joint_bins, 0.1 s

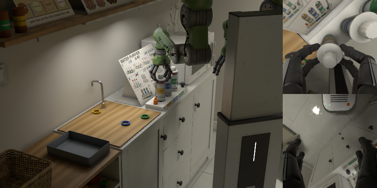R joints -13 -44 78 84 106 164 29, 366 -130 1031, 0 0 -100, 0 100 0, 126, tips 18 -74 147, 18 74 147, -18 74 147, -18 -74 147. L joints 1 -9 72 37 137 123 -128, 529 206 962, 0 0 -100, 10 -100 0, 42, tips 19 29 146, 18 -29 146, -18 -29 146, -18 29 146. Torso joints 826. Base. Camera -1525 891 1749, 89 -25 -38, -27 -96 -1

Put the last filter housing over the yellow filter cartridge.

128 128 128 128 128 128 128 255 128 128 128 128 128 128 128 128 128 128 128 128 128 127 130 126 129 127 127 55 128 128 128 128 128 128 128 128 128 128 128 129 128 128 128 128
